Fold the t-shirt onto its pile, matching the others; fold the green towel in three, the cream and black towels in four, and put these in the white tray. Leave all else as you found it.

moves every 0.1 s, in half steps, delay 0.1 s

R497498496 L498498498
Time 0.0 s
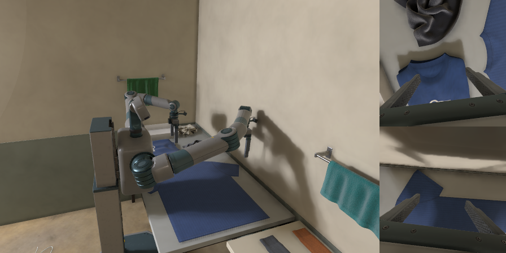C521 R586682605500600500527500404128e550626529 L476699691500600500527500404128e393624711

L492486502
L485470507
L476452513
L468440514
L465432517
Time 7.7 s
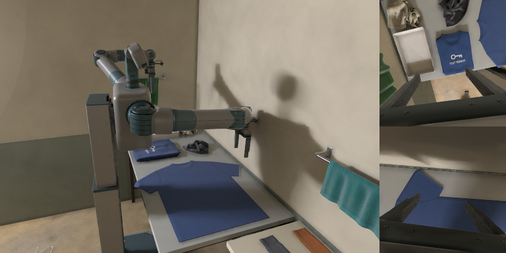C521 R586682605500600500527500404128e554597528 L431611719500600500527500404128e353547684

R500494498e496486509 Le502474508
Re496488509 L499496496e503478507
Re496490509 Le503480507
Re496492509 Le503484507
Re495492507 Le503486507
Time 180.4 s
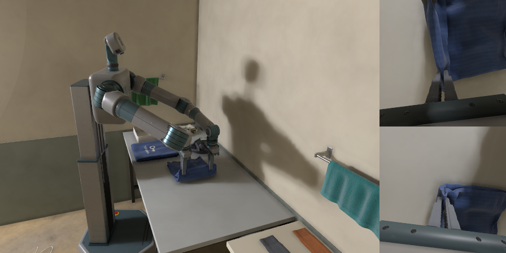C521 R495709589499600504468496595009e486612508 L538709604500600504467496594008e493623673

R486452535498500500500 L484452534
R484450536 L484448536498500498500
R485446538498500498500 L485446539
R483444540 L483442540498500498500e507472558
R484442542496500501500 L484442542496500501500e507470556
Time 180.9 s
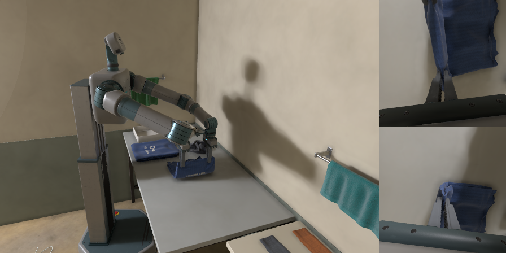C521 R492701595499600503468497595009e489609512 L536700610500600503467497595008e494620682

R484438544496500501500 L482438544
R482436544 L482436544
R482434546498500498500 L480432547498498500500
R480432547e526458550 L480430547
R481428548e524458552 L479426551498498500500
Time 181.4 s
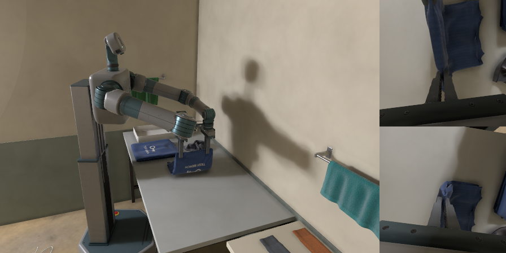C521 R490688603499600501468499595009e494604520 L533688619500600501467499594008e495614694

R481424550498498500500 L479426551498498500500
R482422552 L480422553
R480420553498496500500 L479420551500498500500
R480418555 L480418553500496500500
R480416553500496500500 L480414553
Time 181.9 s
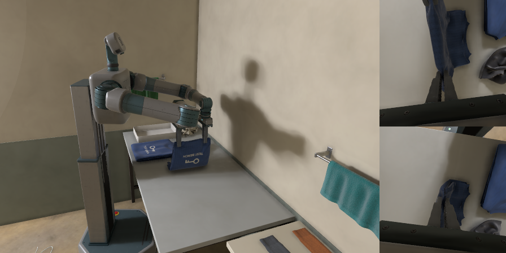C521 R486674614500600500467500594009e499595531 L529674629501600500466501594008e494606707

R480414555 L478414555500496502500
R478414553 L478414555
R480414553500496500500e511442557 L476414557
R479416551 L475414560500496500500e484448554
R481418548500494500500 L473416562500494500500e480448557
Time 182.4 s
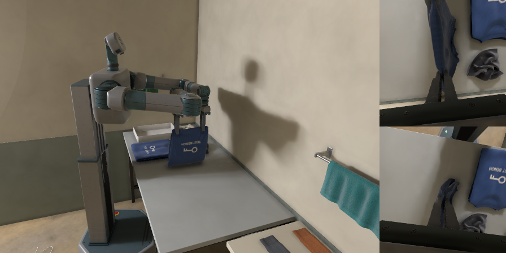C521 R483657624500600500465500594009e502585543 L525657640501600500464501593008e492598718

R480418547500490500500 L472416566500490500500e476452557
R482418542500484500500 L468418569502484502500e474454556
R481416540500478500500 L467416572502478502500
R482418536500474500500 L463418572500474500500e464432566
R482426534500472502500 L459424575500470500500
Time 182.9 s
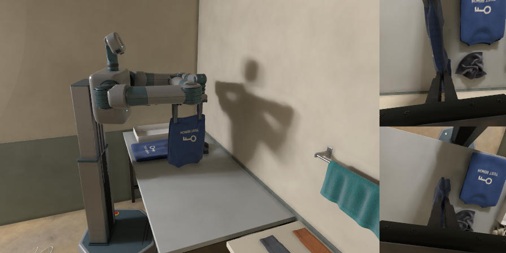C521 R479641634500600500457500590009e503573553 L520640654501600500457500590007e486588730

R484438534500470502500 L457438575500468500500
R488452531500468500500 L457452575500468502500
R493466530500464500500 L459466575500466502500
R497474529500462500500 L459474575500462502500
R503480528500462500500 L459480573500460500500
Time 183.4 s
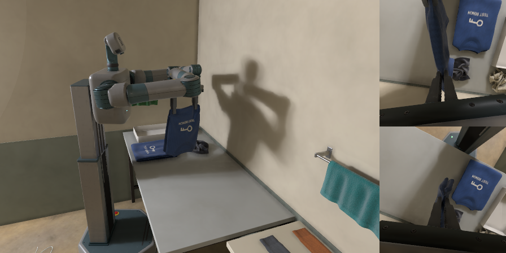C521 R477629641500600500439500579008e502566561 L512629669501600500439501579007e477579744

R505484528500460500500 L459482571500460500500
R507486527500460500500 L459484571500462500500e440488556
R510490529500462500500 L458488569500462502500
R510492531502462500500 L460492567500462502500
R510494533502464500500 L461494564500462500500
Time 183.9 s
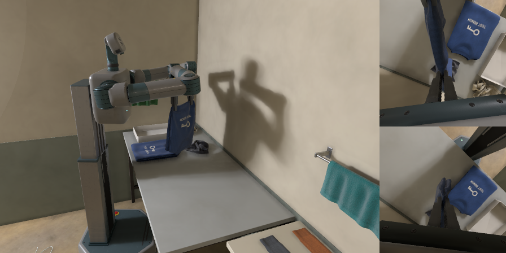C521 R479626648499600499418500558008e501566568 L504626685501600500418501558007e462577759

R510496533502464500500 L461496562500464500500
R511498535500464500500 L461496560500464500500
R513498534500466500500 L460498559502466502500
R513498536500466500500 L462498556502466502500
R513498536500468500500 L463498554500468500500
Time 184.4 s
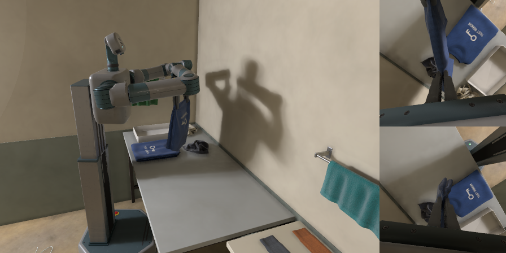C521 R481626654499600499408500538008e501567573 L497625697501600500407501538007e451577766

R513498536502468498500 L465498551500468500500
R513498536502470498500 L466498547500470500500
R515498536502472498500 L468496545500470500500
R515498534500472500500 L469496541500472500500
R513498534500474500500 L471496538500474500500
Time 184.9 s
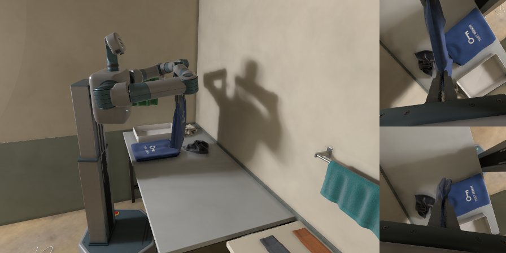C521 R484626662500600500402500518008e499568579 L491626708501600500401501517007e439578773

R512498532500474500500 L472498536500474500500
R510498531500476500500 L474498534500476500500
R512498528500478500500 L475498531500476500500
R510498529502478500500 L477496529502478502500
R511498526502480498500 L479496526502480502500
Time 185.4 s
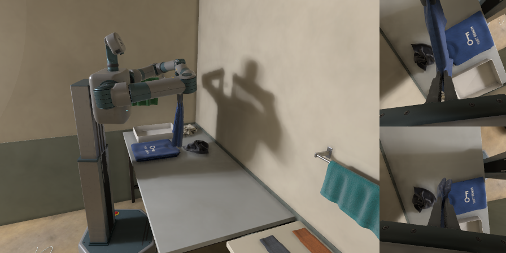C521 R487626669499600499400499500008e498568586 L486626716501600499400501499007e430578777

R511498526502480498500 L480496524500480500500
R509498525500482498500 L482498522500482500500
R509498525500482500500 L482498522500484500500
R508496521500484500500 L483498519500484500500
R508498519500486500500 L485498517500486500500
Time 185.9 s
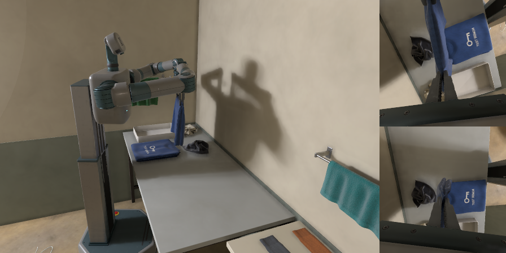C521 R490626675500600499401500487008e496568591 L482626721501600500401501486007e423578779

R507498517500488500500 L487496515500486500500
R505498515500488500500 L486496511500488500500
L489496508
R499496506
hold
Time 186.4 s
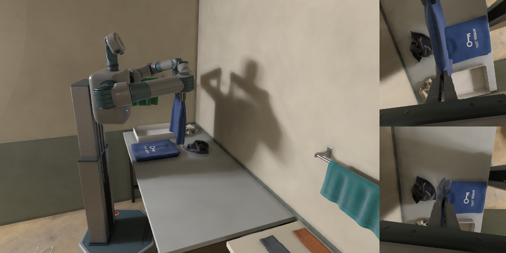C521 R491626679499600499402499478008e495568595 L480625724501600500403501478007e419578780

L498498498502498500500
R499498496
L497498496
hold
hold
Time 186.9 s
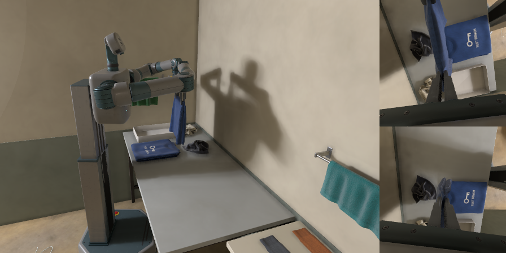C521 R492626680499600499403499478008e494568595 L480626725501600500403501477007e419578780

hold
R497498494 L497496496
R497498493 L497496494
hold
L497496494
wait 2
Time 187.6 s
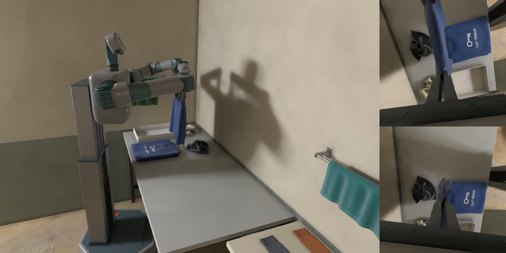C521 R492626679499600499403499478008e495568595 L480625724501600500403501477007e419578780

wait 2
R498496502502496500500 L496498501500496500500
R501496506502494500500 L493498505500494500500
R502498510500492500500 L491498508500492500500
R502498510500492498500 L489496508500492500500
R502498510500492498500 L489496508500492500500
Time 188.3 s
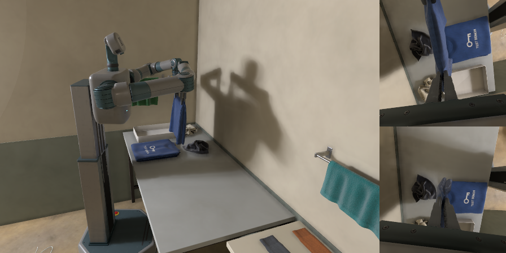C521 R492626680499600500403499475008e494568596 L479626725501600500403501474007e418579780

R504496509500492498500 L491496506500492500500
R503498507500492500500 L491498506500492500500
R503498507 L493498503
R501498506500494500500 L493498505500494500500
R501498506500494500500 L493496503500494500500
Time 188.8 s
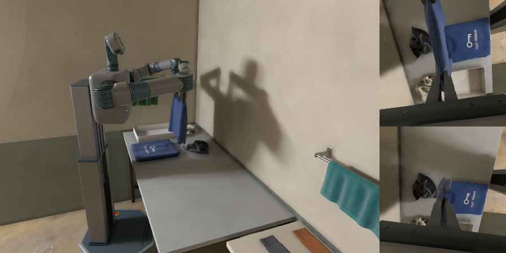C521 R493626683500600500404500470008e493568598 L478626727501600500405500470007e415579781

R501498506500494500500 L493496503500494500500
R501498506 L493496503
L494498501500496500500
hold
hold
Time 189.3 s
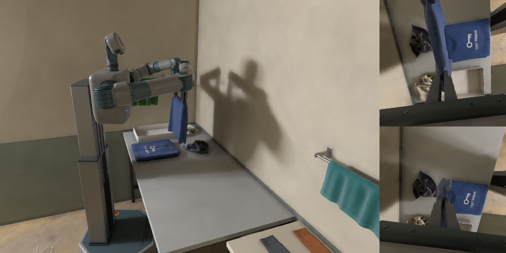C521 R494626684499600499405499468008e493568600 L477625728500600500406500467007e414579781

L498496498
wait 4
R497496496500498500500
hold
hold
hold
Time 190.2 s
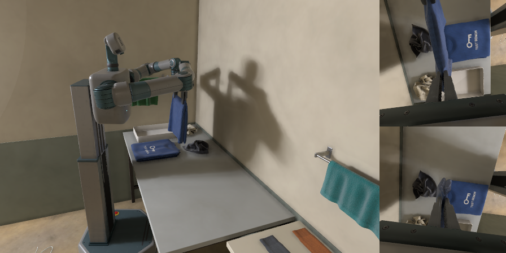C521 R494626685499600500406499467008e492568600 L477625728500600500406500466007e414579781

hold
L499498496
R499498496 B500500501
R501498494 L503498495502500500500 B499500502
R504498491500502498500 L507496495502502500500 B499499503
R506498491 L509496492 B498499505
R510498488500504500500 L512496490500502500500 B498499506
